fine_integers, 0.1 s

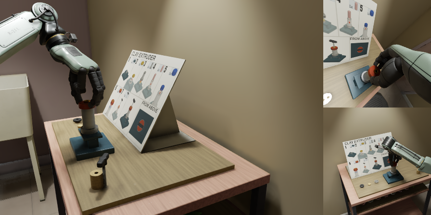R 435 368 172, 0 0 -100, 79 -61 0, 39, tips 20 26 149, 31 85 150, 8 84 150, -13 52 68. Camera 544 -419 376, 14 95 -29, 99 -15 -1
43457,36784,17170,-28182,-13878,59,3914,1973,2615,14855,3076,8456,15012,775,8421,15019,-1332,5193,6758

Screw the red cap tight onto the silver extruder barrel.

43382,36737,17158,-27936,-14369,60,4020,1973,2515,14855,3071,8531,15002,781,8492,14997,-1331,5202,6760
